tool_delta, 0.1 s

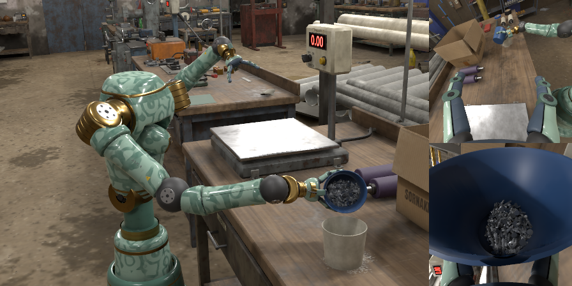R 281 498 1165, 96 16 24, -7 94 -34, 82, tips 0 -46 97, 0 48 96. L 78 284 1635, 36 42 -83, -91 34 -23, 83, tips 0 50 96, 0 -49 97. Camera 632, -1 30 95, 100 5 0

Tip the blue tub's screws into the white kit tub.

R510494495509500516485t500531502i500448496 L500500500500500500500
